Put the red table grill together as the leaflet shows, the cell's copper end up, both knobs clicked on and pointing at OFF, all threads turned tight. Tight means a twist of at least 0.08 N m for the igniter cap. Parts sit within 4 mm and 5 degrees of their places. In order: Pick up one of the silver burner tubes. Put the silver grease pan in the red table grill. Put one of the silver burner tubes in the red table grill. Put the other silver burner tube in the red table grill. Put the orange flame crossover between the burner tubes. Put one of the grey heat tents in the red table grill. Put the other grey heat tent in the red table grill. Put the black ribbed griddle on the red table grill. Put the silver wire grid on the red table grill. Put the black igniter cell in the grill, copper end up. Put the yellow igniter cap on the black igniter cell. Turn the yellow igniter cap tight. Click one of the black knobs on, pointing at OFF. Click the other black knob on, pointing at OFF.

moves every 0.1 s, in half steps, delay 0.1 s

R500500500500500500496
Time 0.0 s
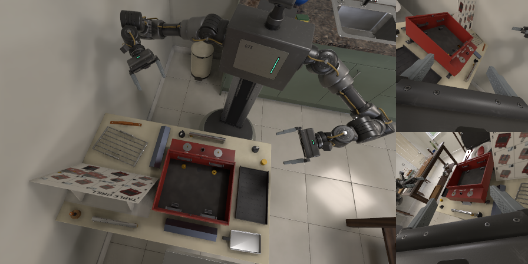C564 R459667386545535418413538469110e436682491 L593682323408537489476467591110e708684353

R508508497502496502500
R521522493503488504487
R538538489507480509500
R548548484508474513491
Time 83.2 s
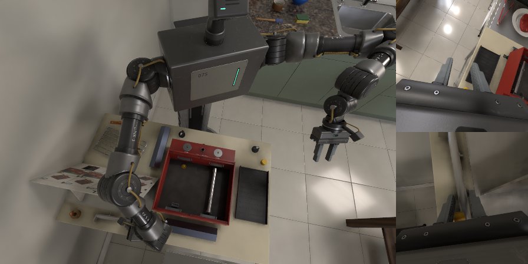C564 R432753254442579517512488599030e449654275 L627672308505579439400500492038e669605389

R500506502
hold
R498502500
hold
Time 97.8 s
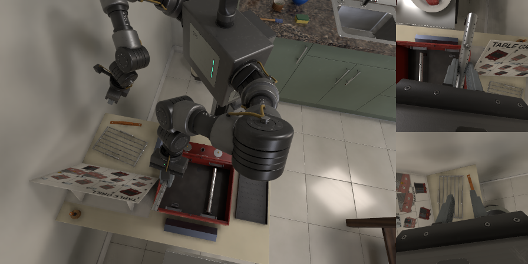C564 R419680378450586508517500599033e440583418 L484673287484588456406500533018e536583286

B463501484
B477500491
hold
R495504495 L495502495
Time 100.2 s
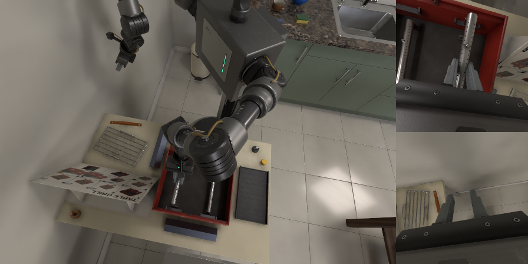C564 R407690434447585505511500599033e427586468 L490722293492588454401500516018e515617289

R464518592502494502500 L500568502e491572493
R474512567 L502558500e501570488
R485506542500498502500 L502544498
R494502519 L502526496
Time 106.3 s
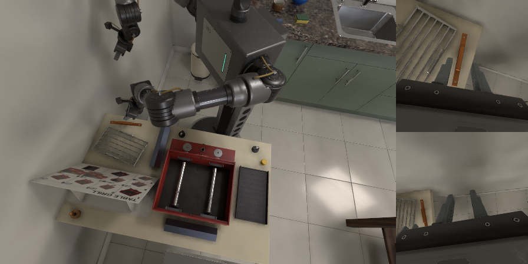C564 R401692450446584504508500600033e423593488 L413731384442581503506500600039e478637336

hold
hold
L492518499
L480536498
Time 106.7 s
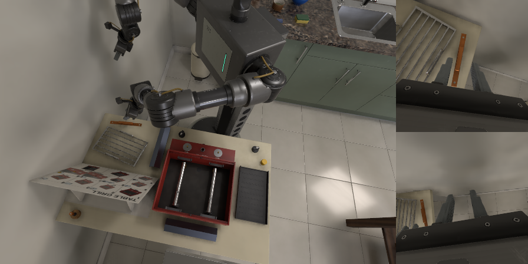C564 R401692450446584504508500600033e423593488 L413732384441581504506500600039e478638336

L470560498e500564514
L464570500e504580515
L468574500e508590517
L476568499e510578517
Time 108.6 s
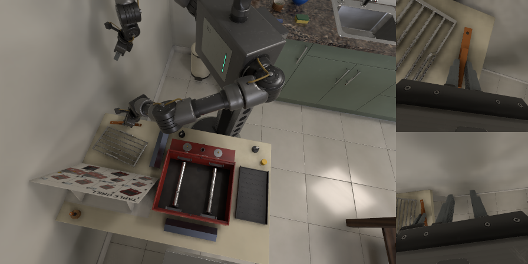C564 R401692450446584504508500600033e423593488 L405754383441581504506500600013e480660342

L530436469
L552426452500502500500
L571420430
L581418419500504500500
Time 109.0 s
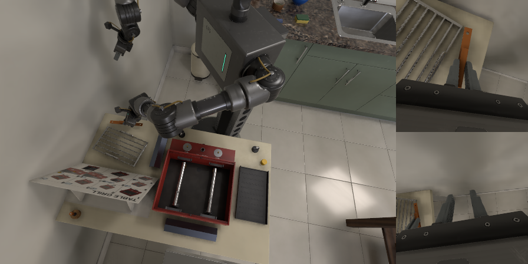C564 R400693450446584504508500600033e423593488 L412741377441581504507500600013e483648326

L587420414e554424388
L589422412e563422395
Re500500498 L594428409500502498500e577428397
L594434407500504498500e589438398
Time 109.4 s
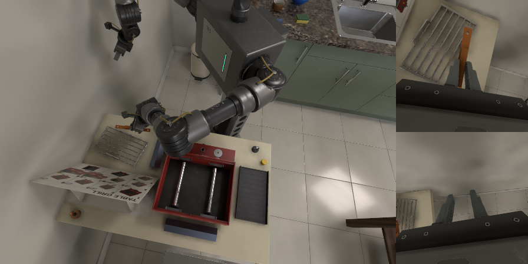C564 R401692450446584504508500600033e422592487 L429725360441580505508500600013e495633305

L601444404e607448398
L599446403500504500500e619454404
L603454400e637464406
L603462398500504498500e650476414
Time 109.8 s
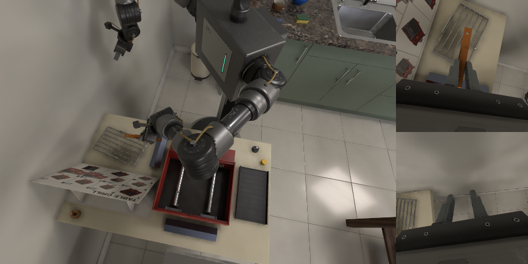C564 R401692450446584504508500600033e423593488 L447714341441580506511500599013e518624286

L606472396e665494422
L605480398500504498500e675506435
L608490396e684516450
L608498396500504500500e693536468
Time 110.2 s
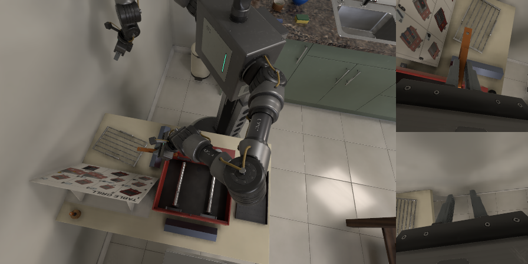C564 R401692450446584504508500600033e422593488 L468708320442581507513500599013e552625272

L606508396
L606514396500502500500
L603524400500502500500
L596530405500502500500
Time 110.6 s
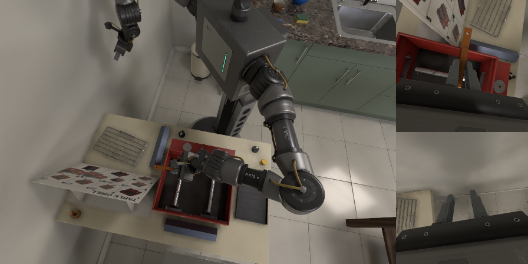C564 R401692450446584504508500600033e422593488 L489710300442581509515500599013e587633272

L583534420500502500500
L566538436500502498500
L544550455
L526564473
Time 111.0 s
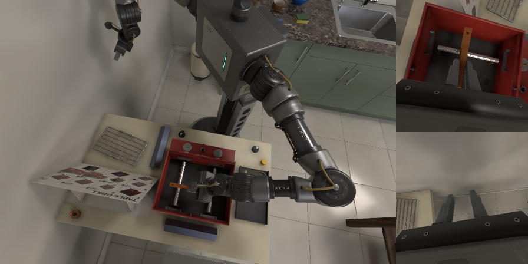C564 R401692450446584504508500600033e422592488 L504717285442581510516500599013e602637276

L509562489
L502548496
L500526500
hold
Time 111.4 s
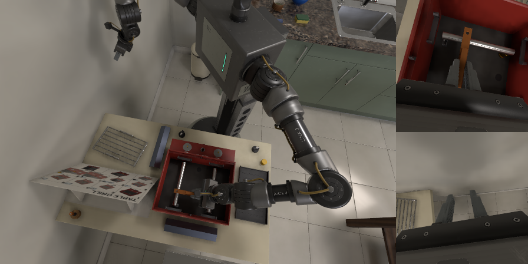C564 R401692450446584504508500600033e422592488 L506728282442581510516500599013e600639275

hold
hold
hold
L500500502
L502504502500502502500
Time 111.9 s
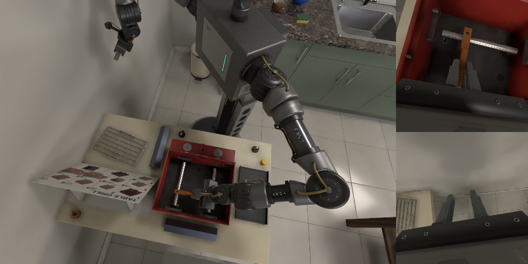C564 R401692450446584504508500600033e422592488 L506728282442581510516500599013e600639275

L503508504
L502510502
L500510502
L500510500
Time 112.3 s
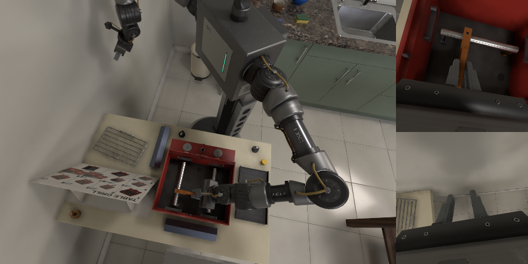C564 R401692450446584504508500600033e422592488 L507730283442581510517500598013e599639275

L502510500
L502512500
L500508500
hold
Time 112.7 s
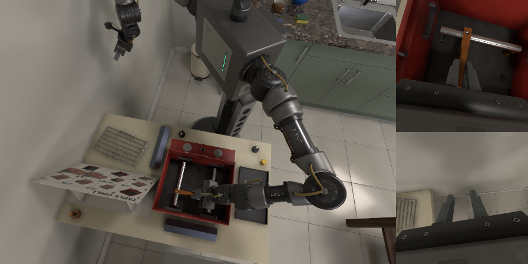C564 R401692450446584504508500600033e422592488 L507732283442581510517500598013e598640275

hold
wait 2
L500500500500500500525
hold
hold
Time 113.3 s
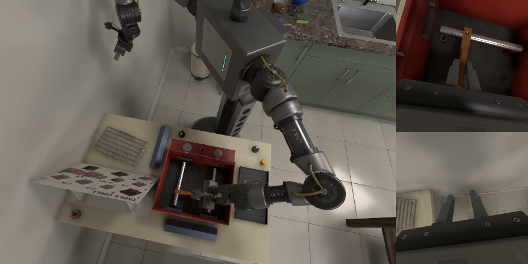C564 R401692450446584504508500600033e422592488 L507732283442581510517500598020e598640275

hold
hold
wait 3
L500480500
L500460500500500500503
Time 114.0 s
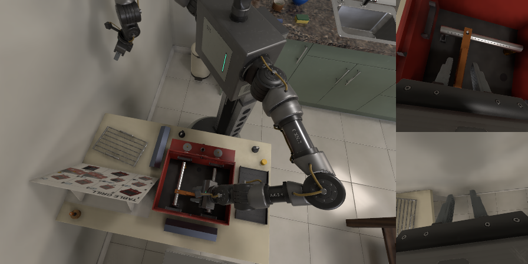C564 R401692450446584504508500600033e422592488 L507732283442581510517500598038e599639275

L501436494
L504428486500500500510
L506434465
L509450441500500498514
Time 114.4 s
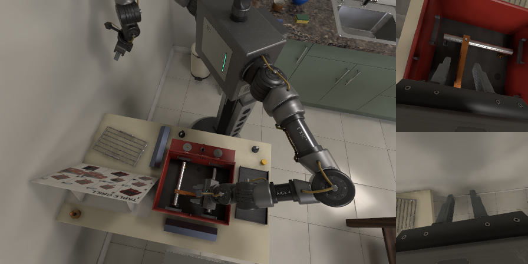C564 R401692450446584504508500600033e422592488 L507720281442581510517500599048e605638277

L513464413
L516472391499500496513
L519484377
L521500380500500496500
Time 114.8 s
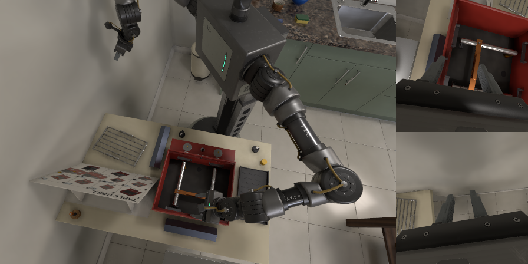C564 R401692450446584504508500600033e422592488 L510713263443582510517500599074e605636277

L519520398
L514534419498498498500
L509548445
L504554464
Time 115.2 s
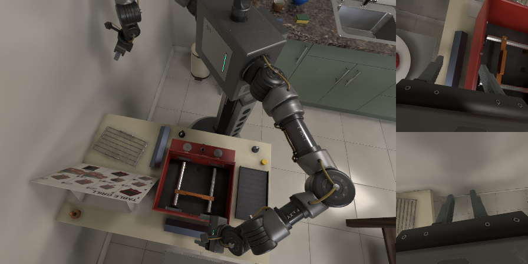C564 R401692450446584504508500600033e422592488 L513717244444582510517500599074e597637274

L505552478
L504540486
L503522494500500498500
hold
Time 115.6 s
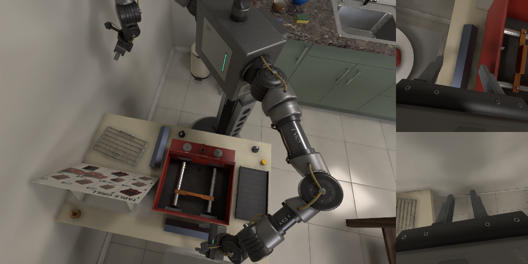C564 R401692450446584504508500600033e422592488 L514726240444583509517500599074e593639273

hold
hold
hold
L490516501502500500503
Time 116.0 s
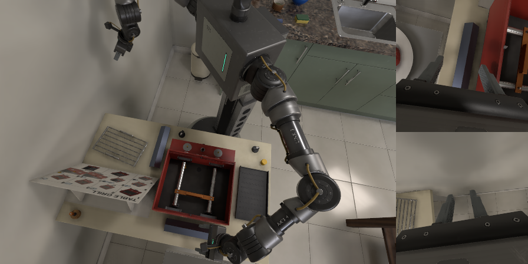C564 R401692450446584504508500600033e422592488 L514727240445583510517500599074e593639273

L479536503508500499504
L465558506512500498500
L459570507514500498500
L461572507514500498500
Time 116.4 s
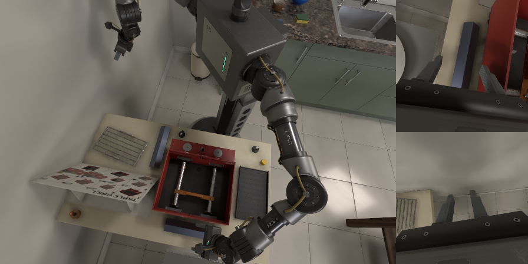C564 R401692450446584504508500600033e422592488 L508736241446583516517492598078e582644271

L469568506512500498500
L481556504
L490548503502500500500
L496534498
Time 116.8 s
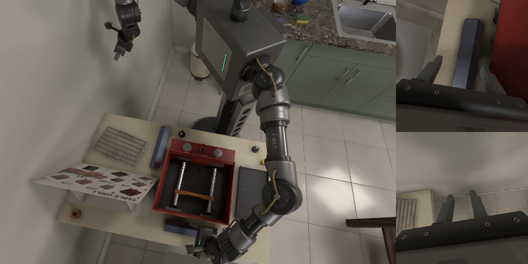C564 R401692450446584504508500600033e422592488 L503748241447582521517486598078e572652272

L499524494
L498512486
L497504479
L497500475
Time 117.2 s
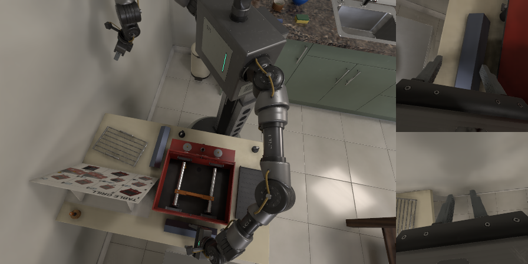C564 R401692450446584504508500600033e422592488 L503752239447582521517486598078e568655272

L497500477
L499500490496498500500
L500500502490498501500
L502498516486500502500e537474495
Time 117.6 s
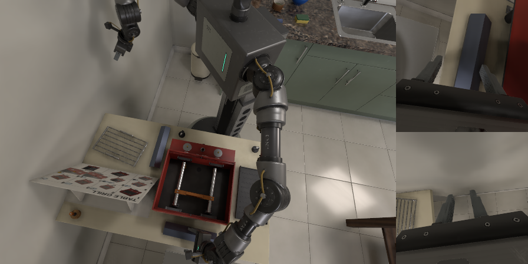C564 R401693450446584504508500600033e422592488 L502752237446582518516489598078e567655272

L505496523483500504497
L505500525486500502500
L504506519488500502500
L501514510
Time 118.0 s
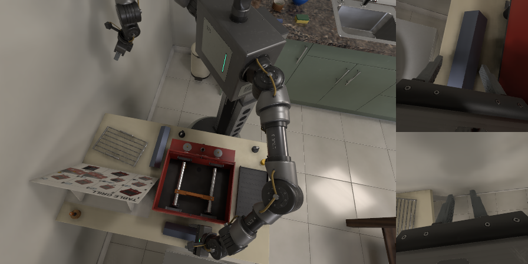C564 R401692450446584504508500600033e423593488 L503752241445583510516499599075e574651272

L501520504
L500516500
hold
hold
